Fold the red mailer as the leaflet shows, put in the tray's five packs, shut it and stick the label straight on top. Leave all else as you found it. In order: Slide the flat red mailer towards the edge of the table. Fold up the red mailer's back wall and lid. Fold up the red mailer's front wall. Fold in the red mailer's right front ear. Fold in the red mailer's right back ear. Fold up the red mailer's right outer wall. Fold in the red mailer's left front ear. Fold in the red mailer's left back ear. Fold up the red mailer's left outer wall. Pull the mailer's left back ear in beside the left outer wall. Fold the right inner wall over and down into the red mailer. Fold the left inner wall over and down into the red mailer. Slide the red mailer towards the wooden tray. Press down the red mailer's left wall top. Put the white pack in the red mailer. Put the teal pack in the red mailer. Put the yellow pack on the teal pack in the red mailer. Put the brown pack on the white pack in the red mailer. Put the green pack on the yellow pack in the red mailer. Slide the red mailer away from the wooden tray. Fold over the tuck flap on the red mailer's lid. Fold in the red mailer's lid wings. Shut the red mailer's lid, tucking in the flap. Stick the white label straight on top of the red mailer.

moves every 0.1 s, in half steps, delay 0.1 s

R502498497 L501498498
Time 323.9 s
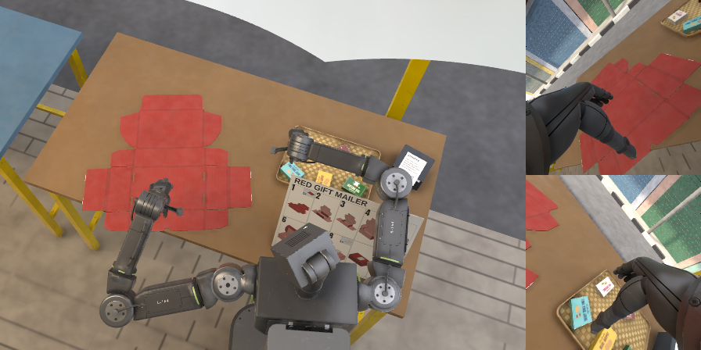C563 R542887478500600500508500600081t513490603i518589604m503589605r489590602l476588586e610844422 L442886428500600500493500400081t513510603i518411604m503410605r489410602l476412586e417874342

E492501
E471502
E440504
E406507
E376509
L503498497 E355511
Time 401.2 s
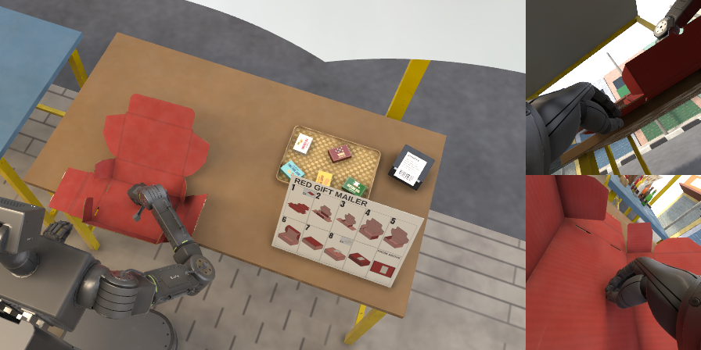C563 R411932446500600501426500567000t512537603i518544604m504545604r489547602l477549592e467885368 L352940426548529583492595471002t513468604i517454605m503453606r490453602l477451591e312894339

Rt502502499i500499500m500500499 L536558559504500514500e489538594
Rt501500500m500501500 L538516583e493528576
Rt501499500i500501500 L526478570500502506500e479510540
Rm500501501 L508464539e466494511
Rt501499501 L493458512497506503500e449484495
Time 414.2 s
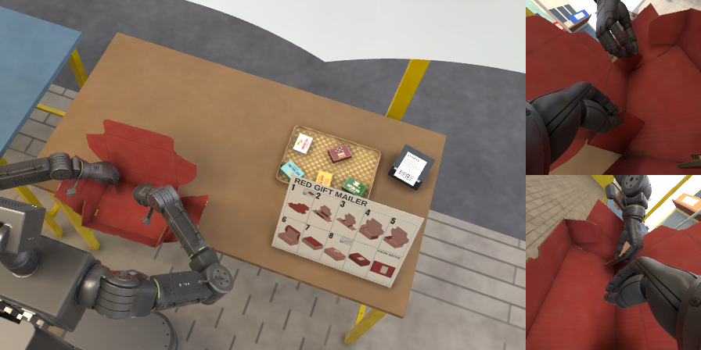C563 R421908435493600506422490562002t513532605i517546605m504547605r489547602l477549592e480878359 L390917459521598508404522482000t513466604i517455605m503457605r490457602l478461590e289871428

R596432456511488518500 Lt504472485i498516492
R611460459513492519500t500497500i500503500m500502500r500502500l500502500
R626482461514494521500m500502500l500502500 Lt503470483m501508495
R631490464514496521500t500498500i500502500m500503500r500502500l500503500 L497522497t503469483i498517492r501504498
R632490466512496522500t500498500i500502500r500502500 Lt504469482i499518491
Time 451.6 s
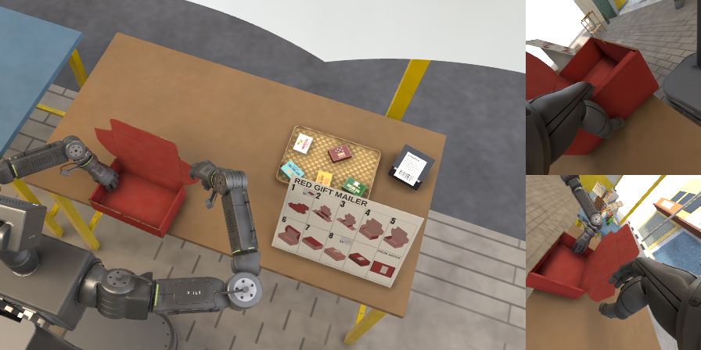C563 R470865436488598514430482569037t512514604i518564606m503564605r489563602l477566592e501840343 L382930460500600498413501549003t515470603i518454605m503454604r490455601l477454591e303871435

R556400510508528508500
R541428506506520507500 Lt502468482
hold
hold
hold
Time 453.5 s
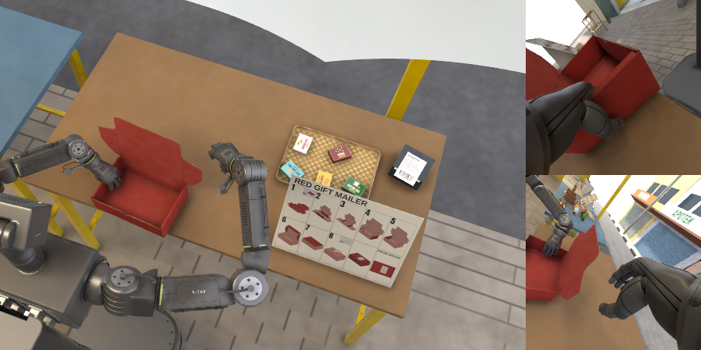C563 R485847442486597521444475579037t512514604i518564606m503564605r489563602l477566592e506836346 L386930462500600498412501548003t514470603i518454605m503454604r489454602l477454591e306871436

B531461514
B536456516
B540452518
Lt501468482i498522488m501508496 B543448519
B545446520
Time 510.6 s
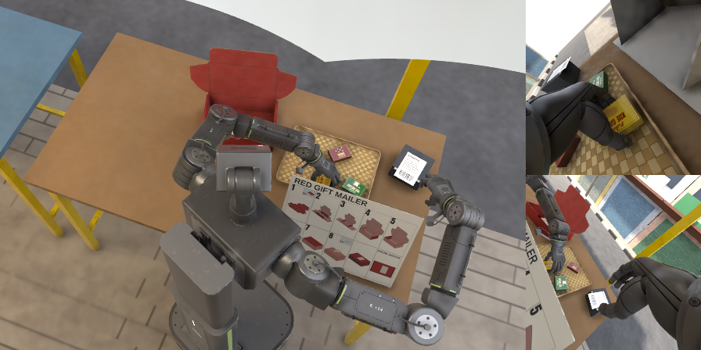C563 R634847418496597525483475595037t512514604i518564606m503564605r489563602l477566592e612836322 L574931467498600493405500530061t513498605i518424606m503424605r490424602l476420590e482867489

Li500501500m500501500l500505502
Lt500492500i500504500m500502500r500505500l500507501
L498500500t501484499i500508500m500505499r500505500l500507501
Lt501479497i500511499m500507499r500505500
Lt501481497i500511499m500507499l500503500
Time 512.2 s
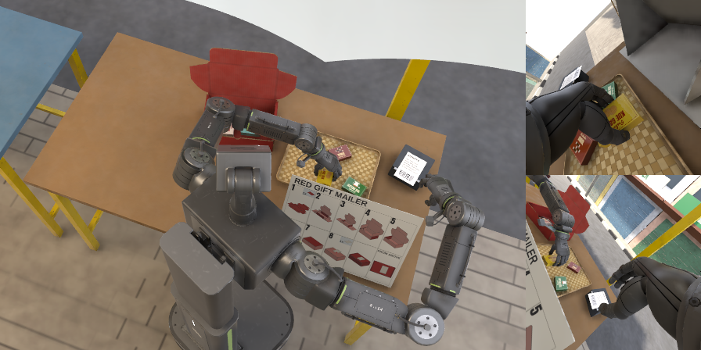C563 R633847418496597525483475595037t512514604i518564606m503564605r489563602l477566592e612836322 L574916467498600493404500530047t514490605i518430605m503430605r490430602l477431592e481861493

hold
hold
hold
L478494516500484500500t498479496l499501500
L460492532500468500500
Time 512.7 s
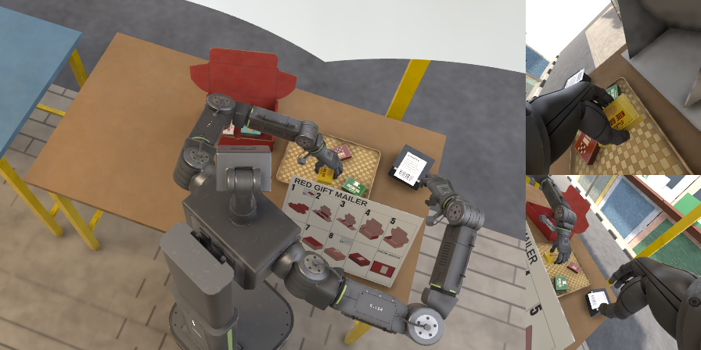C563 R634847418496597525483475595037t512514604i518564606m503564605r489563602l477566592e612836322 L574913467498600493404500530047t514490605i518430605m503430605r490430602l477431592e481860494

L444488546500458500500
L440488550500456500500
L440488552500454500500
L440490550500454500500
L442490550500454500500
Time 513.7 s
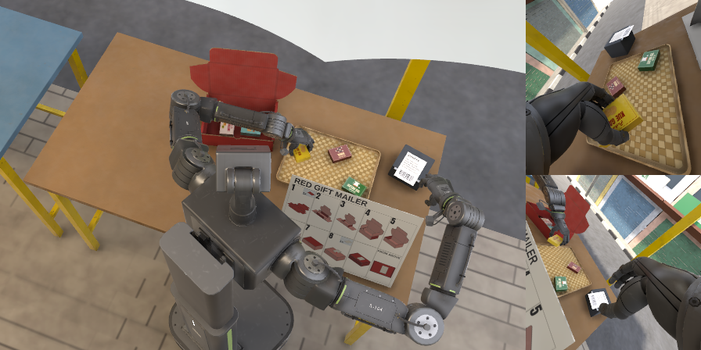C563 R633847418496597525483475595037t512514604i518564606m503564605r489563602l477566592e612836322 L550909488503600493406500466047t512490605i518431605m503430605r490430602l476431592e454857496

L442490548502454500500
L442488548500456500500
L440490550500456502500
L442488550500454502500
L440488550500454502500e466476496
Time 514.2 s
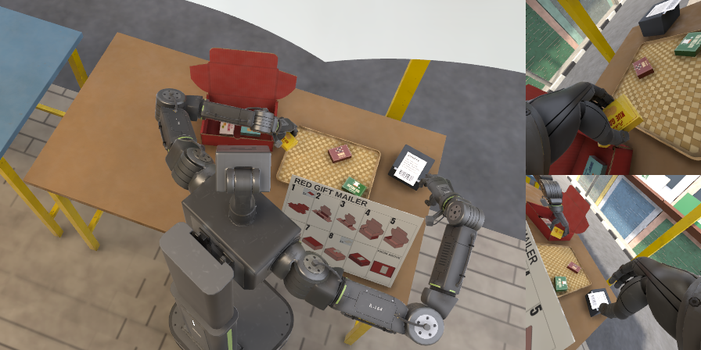C563 R633847418496597525483475595037t512514604i518564606m503564605r489563602l477566592e612836322 L538907499505600494423500436047t512490605i518431605m503430605r490430602l476431592e443854494

L442488548500454500500e468476496
L442488550502454500500e470476496
L442488548502456500500
L442488550502456500500
L442488548500454500500
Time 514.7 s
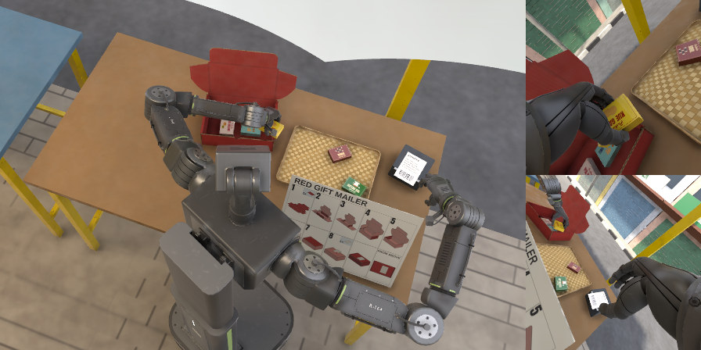C563 R633847418496597525483475595037t512514604i518564606m503564605r489563602l477566592e612836322 L526904509507600497449500414047t512490605i518431605m503430605r490430602l476431592e436849493

L442488548500454500500
L442488548500454502500
L442490548500456502500
L444496546500458502500
L460534532500470500500
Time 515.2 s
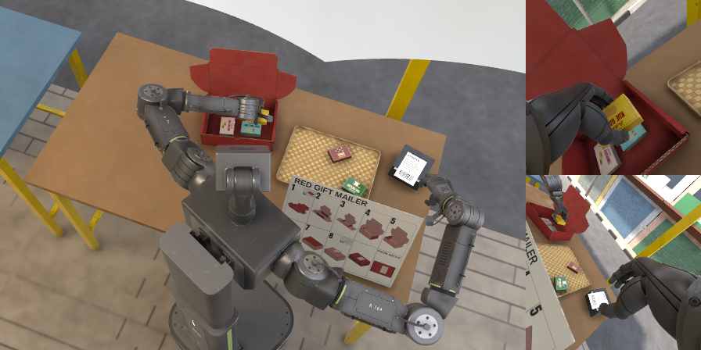C563 R633847418496597525483475595037t512514604i518564606m503564605r489563602l477566592e612836322 L514902520507600498480500402047t512490605i518431605m503430605r490430602l476431592e431845491

L480578516
L494614504
L498620498
L498594498
L498560496502500500500
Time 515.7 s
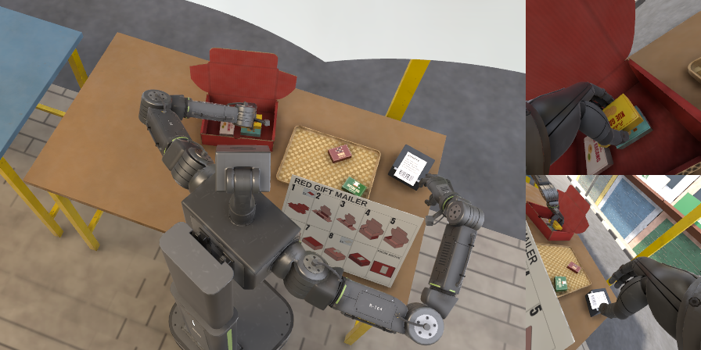C563 R633847418496597525483475595037t512514604i518564606m503564605r489563602l477566592e612836322 L510920524507600499490499400047t512490604i518431605m503430605r490430602l476431592e432851490

hold
L500510496t500478496m501506499l501502500
hold
hold
hold
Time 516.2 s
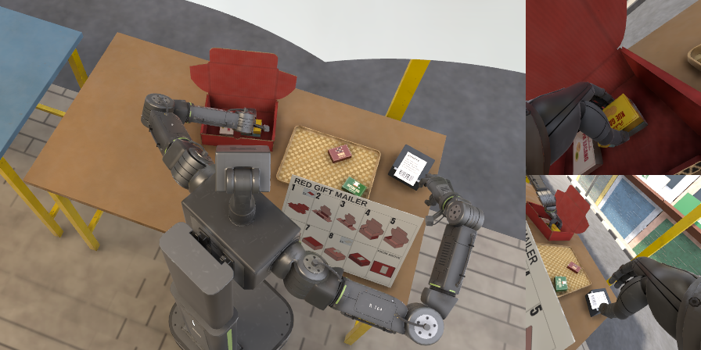C563 R633847418496597525483475595037t512514604i518564606m503564605r489563602l477566592e612836322 L510926523507600500490500400047t512490605i518431605m504430605r490430602l477431591e434855490

Lt500484497i499509499m500505499
Lt500494500i500503500m500502500r500501500l500501500
Lt500501500i500499500m500499500r500499500l500499500
Lt500501500i500498500m500498500r500498500l500498500
Lt500501500i500498500m500498500r500497500
Lt500501500i500498500m500497500r500497500l500497500
Lt500506500i500495500m500495500r500495500l500494500
Lr500495500
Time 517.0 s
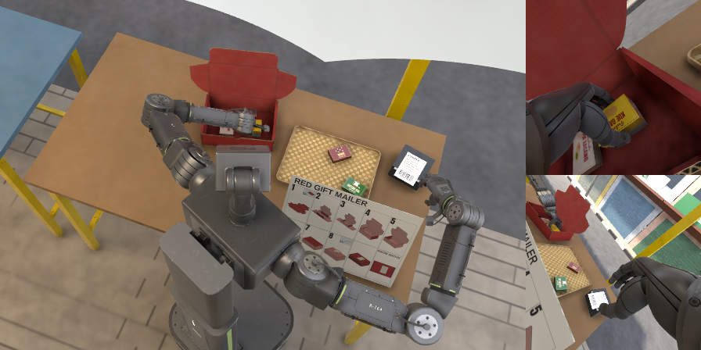C563 R633847418496597525483475595037t512514604i518564606m503564605r489563602l477566592e612836322 L510926523507600500490500400052t513493605i518428605m504428605r490428602l477429591e434855490

Lr500497500
Ll500498499
L498492498e502492504
L498456500e494476506
L498414500e486458508
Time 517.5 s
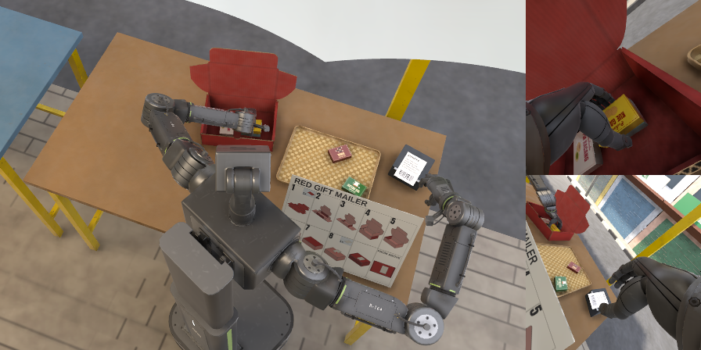C563 R633847418496597525483475595037t512514604i518564606m503564605r489563602l477566592e612836322 L510925523507600500490500400062t513498605i518424605m503424605r490423602l477424591e434854490

L500384500
L506380496500502500500t500501500i500498500m500498500r500498500l499496498
L538416486500516500500
L576458478500532500500t500503500i500497500m500497500r500497500l499495498
L606492471500544500500
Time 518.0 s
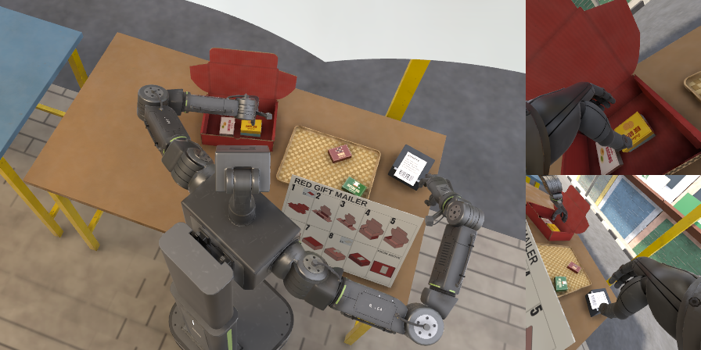C563 R633847418496597525483475595037t512514604i518564606m503564605r489563602l477566592e612836322 L513905522507600500486501401065t512499605i518422606m503422605r489422602l477424591e431846491

L616502469500548500500t500503500i500498500m500497500r500497500l499495498
L616504467500548500500i500498500
L616504467500548500500t500502500i500497500m500497500r500497500l500495498e582532514
L616504467500548500500t500502500e586526513
L616504467500548498500t500503500i500498500m500497500r500497500l500496498e588520511
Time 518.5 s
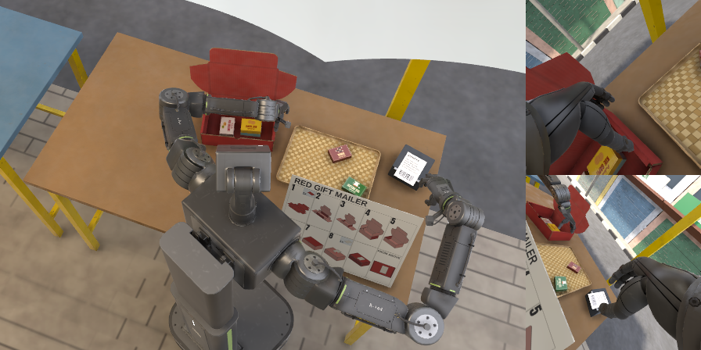C563 R633847418496597525483475595037t512514604i518564606m503564605r489563602l477566592e612836322 L538905516506600497453500412073t512503604i518418606m503418605r489417602l477418589e446854495

L616504467500548498500i500498500
L618504467500550498500t500502500i500498500m500497500r500497500l500498499
L618504467500550498500t500502500i500498500l500498499
L616504467500548498500t500502499i500498499m500497500r500498500l500498499
L616504467500548498500t500502499i500498499r500498500l500498499
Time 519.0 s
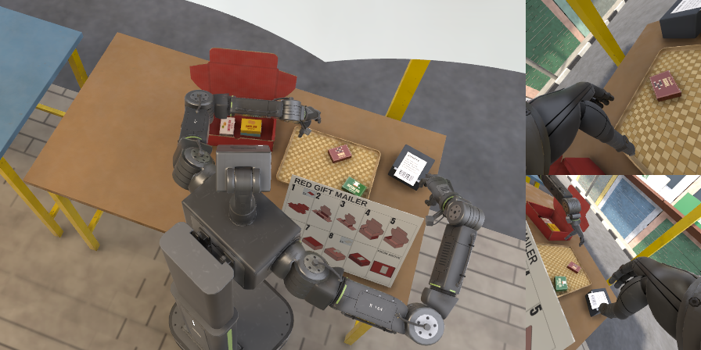C563 R633847418496597525483475595037t512514604i518564606m503564605r489563602l477566592e612836322 L564906509504600494425499434080t512507604i518414605m503414605r489414602l477415587e465858496

L616502467502548498500t500502499i500498499m500498500r500498500
L616504467502548498500t500503499i500496498m500497500r500497500l499498499
L610502469502546498500m500498500
L578502478500532498500
hold
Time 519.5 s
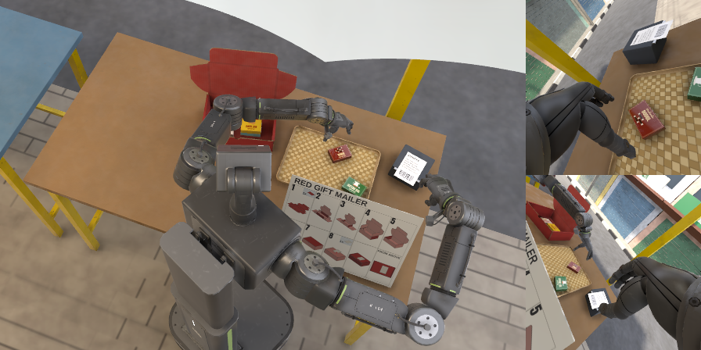C563 R634847418496597525483475595037t512514604i518564606m503564605r489563602l477566592e612836322 L588907502502600493407499464081t512510603i518415606m503411605r489410602l476412586e488859493

hold
L496498500
hold
hold
hold
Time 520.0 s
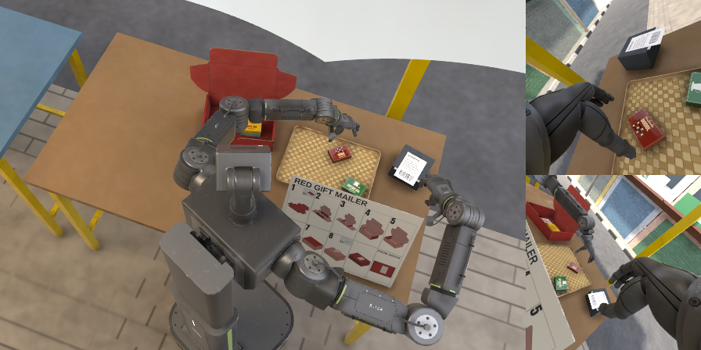C563 R633847418496597525483475595037t512514604i518564606m503564605r489563602l477566592e612836322 L591907501502600493405500468081t512511603i518415605m503411605r489410602l476412586e493858491

hold
hold
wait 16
L498526490
L500554480e510520486
L502576472e512530480
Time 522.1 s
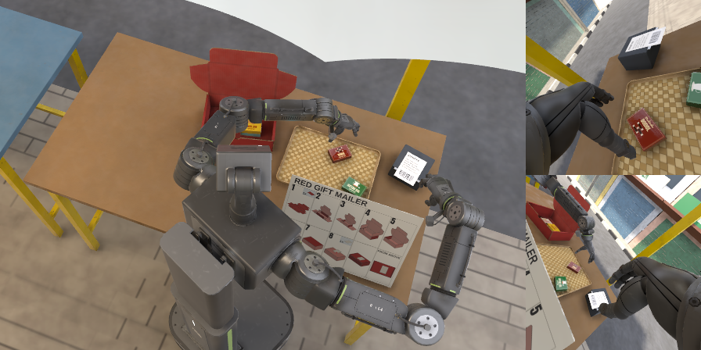C563 R634847418496597525483475595037t512514604i518564606m503564605r489563602l477566592e612836322 L591908501502600493405500468081t512511603i518414605m503411605r489410602l476412586e493859491

L502582474e514532476
L500584482
L498580492
L496560496
L496536498t500495502i500502500m500503500r500503500l500502501
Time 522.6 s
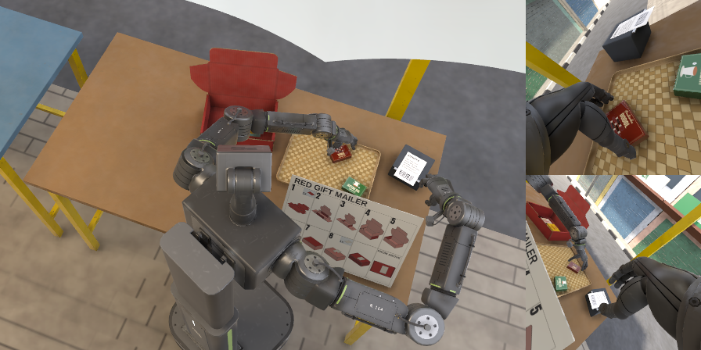C563 R634847418496597525483475595037t512514604i518564606m503564605r489563602l477566592e612836322 L592926497502600493405500468081t512511603i518413605m503411605r489410602l476412586e496865486

L496516500t500492502i500501500m500501500r500506500l501504502
Lt500487503i500502501m500502501r500506500l501504502
Lt500488502i500501500
L498502500t500488502i500503501
Li500506502m500502500r500501500
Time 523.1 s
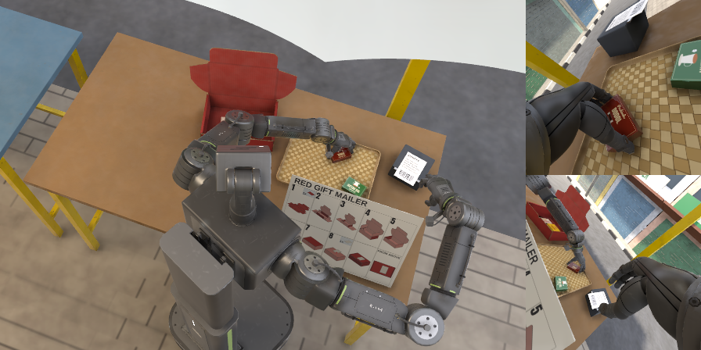C563 R633847418496597525483475595037t512514604i518564606m503564605r489563602l477566592e612836322 L592930497502600493405500468077t512504605i518415605m503413606r489416602l477416588e496867484

Lt501492501i500509502l500501501
Lt501490501m500502500
Lt501488501i499509502m500502500r500501500
Lt501486501i499509502m500502500r500502500
Lt501484501i499511502m500502500
L496482500t501483501i500513502m500502500r500503500l500501500
L496450500t501481500i500514502m500502500
L498418500t501480500m500503500r500504500
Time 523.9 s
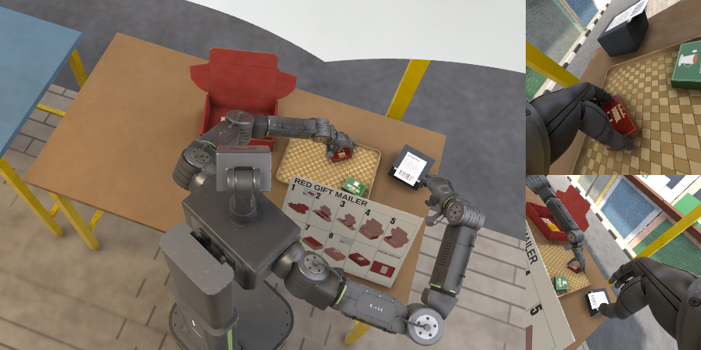C563 R634847418496597525483475595037t512514604i518564606m503564605r489563602l477566592e612836322 L592929497502600493405500468072t513501605i518417606m503417606r489418602l477419589e496867484

L498400500
L496412498
L496446498
hold
hold
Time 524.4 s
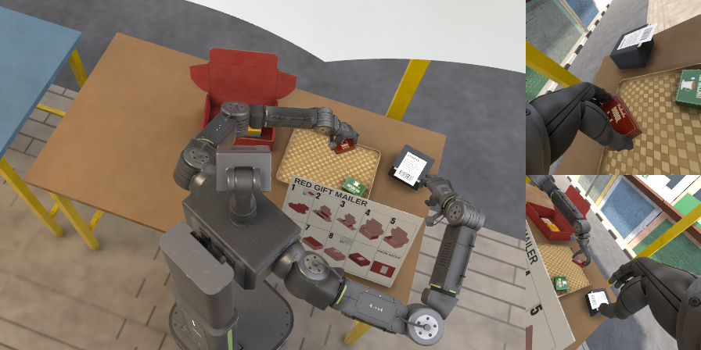C563 R633847418496597525483475595037t512514604i518564606m503564605r489563602l477566592e612836322 L592914496502600494405500468071t513501605i518418606m503417606r489418602l478421590e494862489

Lt500480500r501505501
hold
L478494510498494498500e482494510
L440486530496484496500r500503500e444494524
L406480547494472496500e408492533
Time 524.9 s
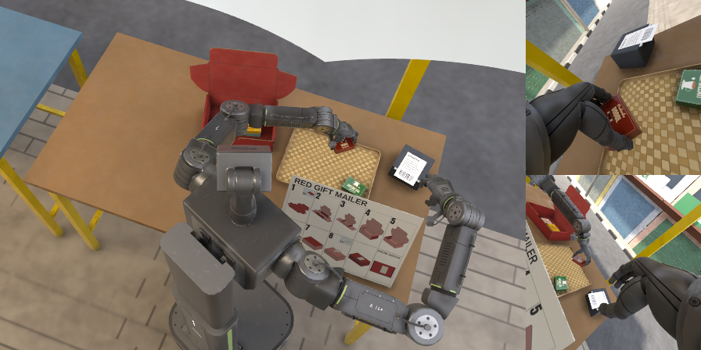C563 R634847418496597525483475595037t512514604i518564606m503564605r489563602l477566592e612836322 L591913497503600493406500466071t513501605i518418606m503417606r490418602l478421590e493861489

L386478555494466496500
L382480557494464496500
L382480557494464496500t500480500r500505501l499498499
L384478557494462496500
L384478557494460496500
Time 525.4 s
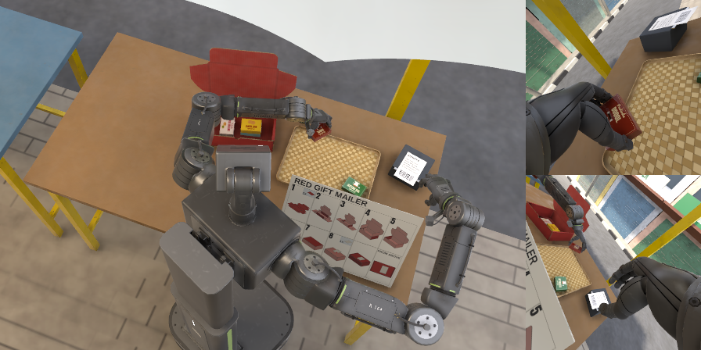C563 R633847418496597525483475595037t512514604i518564606m503564605r489563602l477566592e612836322 L568909509509599490417502444071t512501605i518418606m503417606r489418602l478421590e471860495

L380480551496460498500
L376484541496462500500r501503500
L372486529496464502500e400462491
L372490519496464502500e402456487
L370490515498464504500e406450483
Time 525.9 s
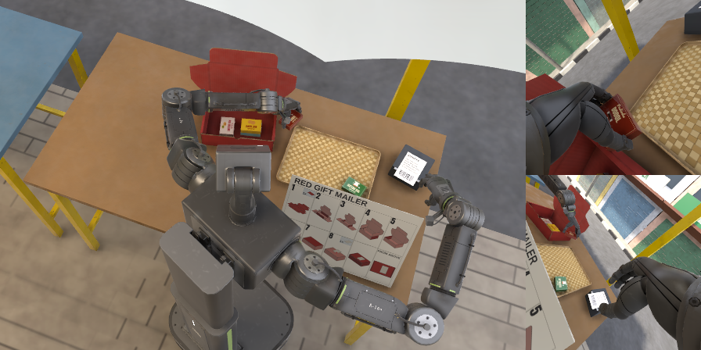C563 R633847418496597525483475595037t512514604i518564606m503564605r489563602l477566592e612836322 L542905519513599491436501423071t512501605i518418606m503417606r490418602l478421590e448855495

L370492513498462504500r500504501
L370490513500462506500
L370492513500460506500
L370492513500460508500
L370492513502460508500
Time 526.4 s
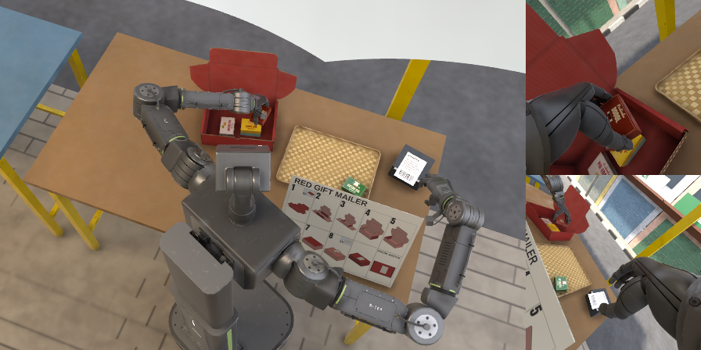C563 R633847418496597525483475595037t512514604i518564606m503564605r489563602l477566592e612836322 L515903522513599494460499408071t512501604i518418606m503417606r490418602l477421590e428843490

L370490513502458510500
L370490513504458510500
L394514511504464510500
L434560506
L472600504
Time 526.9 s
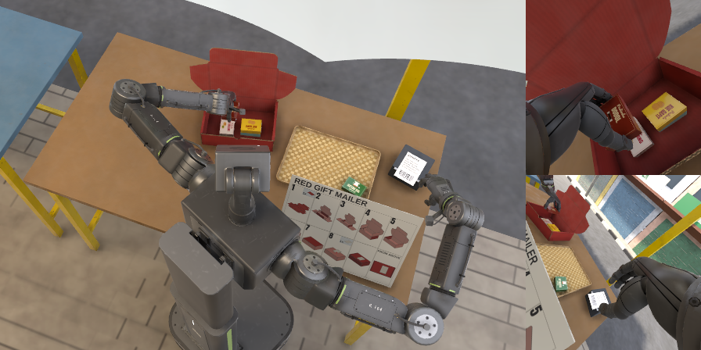C563 R633847418496597525483475595037t512514604i518564606m503564605r489563602l477566592e612836322 L489903525508600499488500401071t512501604i518418606m503417606r490418603l477420590e416829483

L492622500
L498608498
L498578496
L498542496
hold
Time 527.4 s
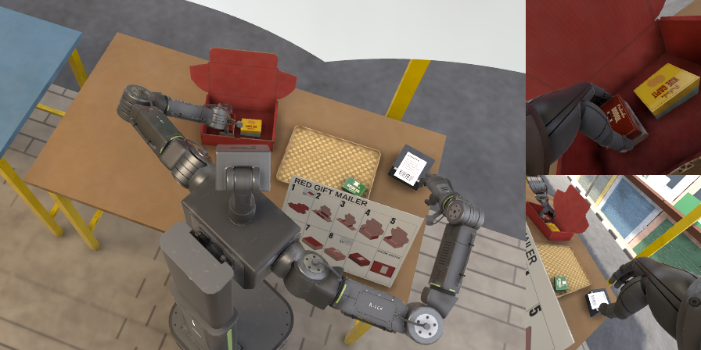C563 R633847418496597525483475595037t512514604i518564606m503564605r489563602l477566592e612836322 L487925525507600499490500401071t512501604i518418606m503417606r490418603l477420590e420839486

hold
hold
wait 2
E498500
E482503
E455509
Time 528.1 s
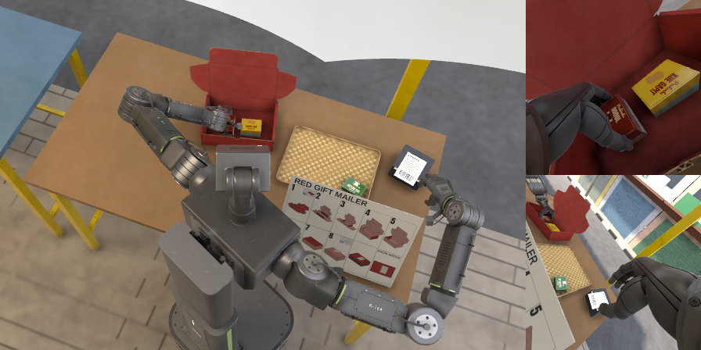C563 R633847418496597525483475595037t512514604i518564606m503564605r489563602l477566592e612836322 L487926525507600500490500401071t512501604i518418606m503417606r490418603l477420590e420840486

E430515
E422517
E437513
hold
hold
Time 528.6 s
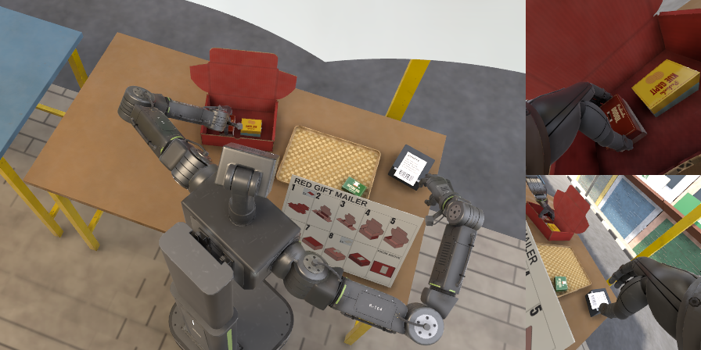C563 R633847418496597525483475595037t512514604i518564606m503564605r489563602l477566592e612836322 L487926525507600500490500401071t512501604i518418606m503417606r490418603l477420590e420840486

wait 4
Lt501482501i499512502r500503500
Lt500491501i500506501m500501500r500502500l500499500
Lt499500500i501500500m500499500r500499500
Lt500501500i500499500
Lt500501500i500498500m500498500r500498500l500499499
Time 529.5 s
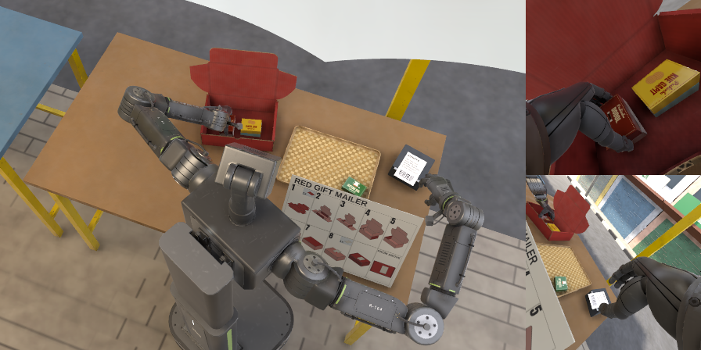C563 R633847418496597525483475595037t512514604i518564606m503564605r489563602l477566592e612836322 L487926525507600500490500401074t512503604i518417606m503417606r489417602l477419589e420840486

Lt500501500i500499500m500497500r500498500l500498499
Lt500502500i500498499m500496500r500496500l500497499
Lt500506499i500498499m500496500r500495500l500495498
Lt501506499i500497499l499496498
Li500496498
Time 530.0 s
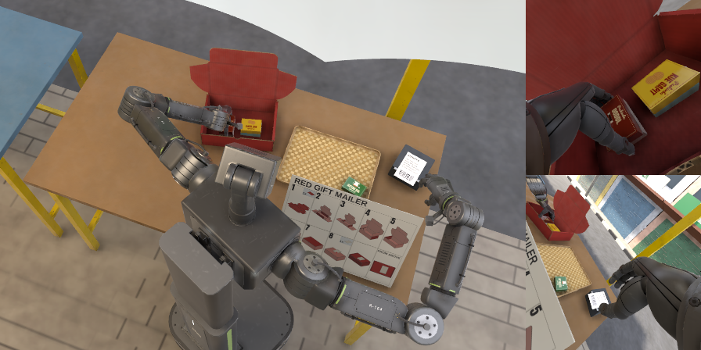C563 R633847418496597525483475595037t512514604i518564606m503564605r489563602l477566592e612836322 L487926525507600499490500401081t512508604i518414605m503412606r489412603l477415587e420840486

Lt501501500
Li500498499m500500499
Lt500499500i500498499
L499472498
L499432498
L499394498i500497499
L499376498t500498501i500499500m500502500r500502500l500501501
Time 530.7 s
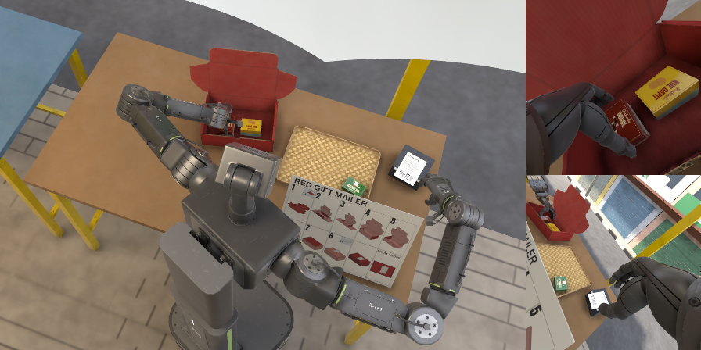C563 R633847418496597525483475595037t512514604i518564606m503564605r489563602l477566592e612836322 L487920525507600499490500401081t513510603i517414605m503411605r489411602l476413586e419838485

L523400487499504496500t500500501i500498499m500501500r500501500l501500500
L560442472495510491500t500498501i501500500m500502500r500502500l500501501
L593480457493516486500t500499500i500499500m500500501r500500499l500501500
L607500450490518484500i500501500m500501500r500501500
L613502448490518484500
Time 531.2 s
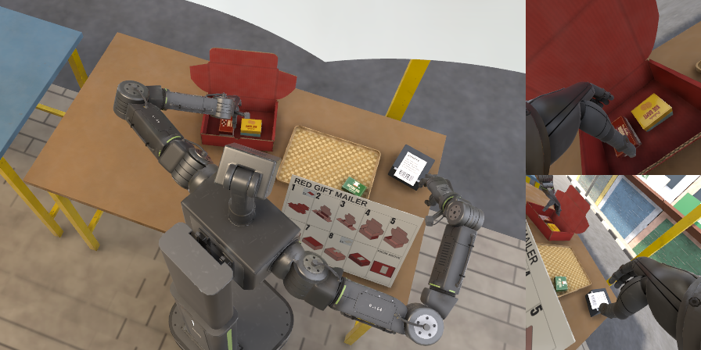C563 R633847418496597525483475595037t512514604i518564606m503564605r489563602l477566592e612836322 L498904520512599496484498401081t513509604i518412605m503413605r489413602l477415587e418833485

L614502445491518486500i500499500r500501500e558562530
L614502445491520488500t500497501i500498499l500500501
L614502445494520489500t500490503i500502501m500503501r500501500l500501501
L612504446493520492500t500499500i500498499m500501500r500501500
L613504448495520491500t500494501i500501500m500504500r500502500
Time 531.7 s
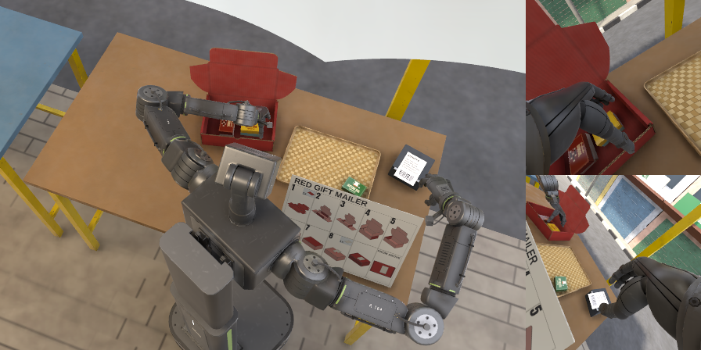C563 R633847418496597525483475595037t512514604i518564606m503564605r489563602l477566592e612836322 L523905509519597488470494405074t513503605i518417606m503415605r490414602l477415587e430846491

L613502448495520493500t500503499i500498499m500501500l500499500
L614502445497520497500t500498501i500501500l500501501
L614502445499518498500t500492501i500505501m500502500r500501500e610546509
L614502445500518500500t500501500i500501500m500501500r500502500l500502501e615538505
L614502445503518501500t500498500i500503500m500502500
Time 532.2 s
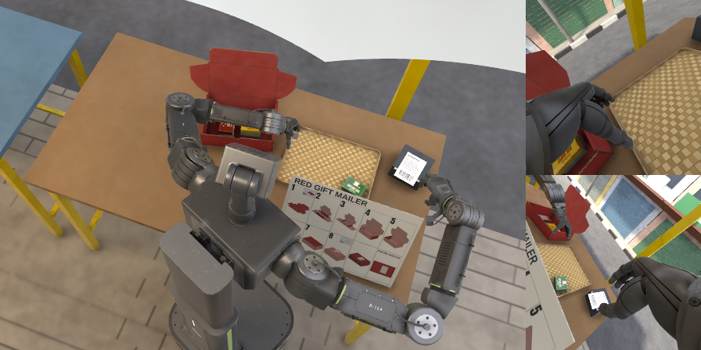C563 R633847418496597525483475595037t512514604i518564606m503564605r489563602l477566592e612836322 L548906498519596482456492410067t513498606i518419606m503418605r490416602l477416588e450859494

L614502445505516502500t500505498i500499499m500501500e623526493
L615502443508516504500t500501500r500501500l500501501e630502495
L615502443508514505500t500493501i500504501m500504500r500502500e635474497
L614500445512512509500t500502499i500501500m500501500e642454493
L614500445514510510500t500496500i500503500m500501500l500501501e645440483
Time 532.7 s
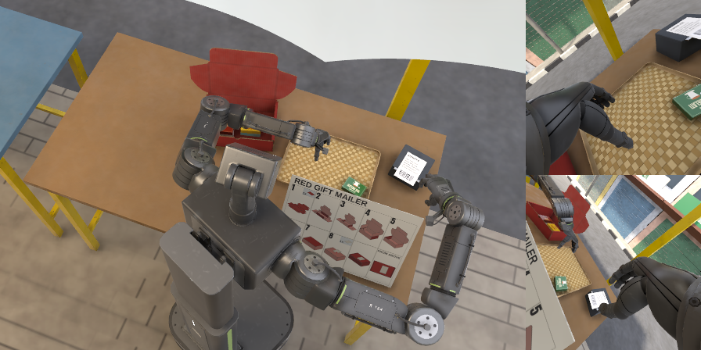C563 R633847418496597525483475595037t512514604i518564606m503564605r489563602l477566592e612836322 L573907486514598484446494416064t513498606i518421606m503421605r490419602l477419589e477862494

L614500445518508508500t500506498i500499499r500501500e650434469
L614500444521506510500t500501500i500499500m500501500e650428451
L589498457517504506500t500492501i500504501m500503500e620446450
L551496475t500500499i500499500m500499500e571466466
Lm500499500
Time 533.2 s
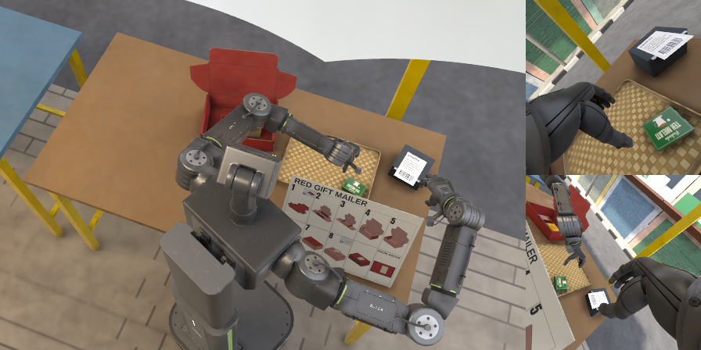C563 R634847418496597525483475595037t512514604i518564606m503564605r489563602l477566592e612836322 L596908475506600495442499419061t513496606i518423606m503422605r490420602l477419590e508849487

L498498501
hold
Lt500501500
hold
L501506496
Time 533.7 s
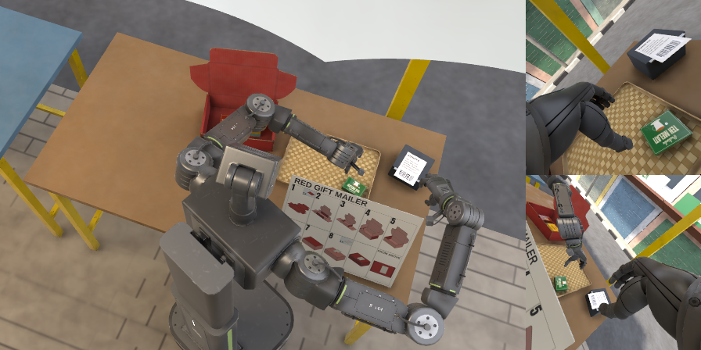C563 R633847418496597525483475595037t512514604i518564606m503564605r489563602l477566592e612836322 L597908475506600496442500419068t513501604i518420605m503421605r490420602l477419589e511847485

L508528480
L515554465
L521572452
L522580449500500500500
L516582451e533544445
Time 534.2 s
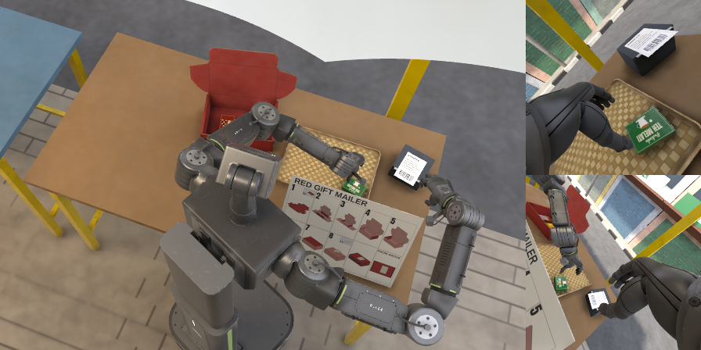C563 R634847418496597525483475595037t512514604i518564606m503564605r489563602l477566592e612836322 L600917469506600496442500419068t513501604i518420605m503421605r490420602l477419589e515852481

L510580456
L504558471
L499536485t500495500i500503500m500503500r500504500
L497514497t500494500i500504500m500505500r500505500l500502501
L497506499t500494500i500504500m500505500r500505500
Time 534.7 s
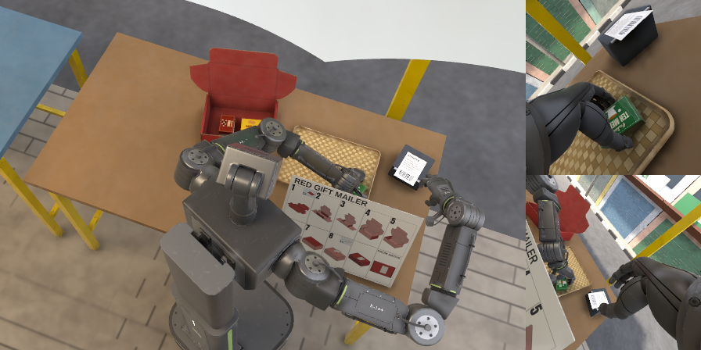C563 R634847418496597525483475595037t512514604i518564606m503564605r489563602l477566592e612835322 L603930462505600496442500419064t513498604i518422605m503422605r490422602l477419590e519860471

Li500504500m500504500r500504500l500503501
Lt500496500i500501500m500501500l500505502
Lt500489500i500505500m500503500r500504500
Lt501483499i500508500m500505500r500504500l500506501
Lt501479497i500511499m500508499r500504500l500506500
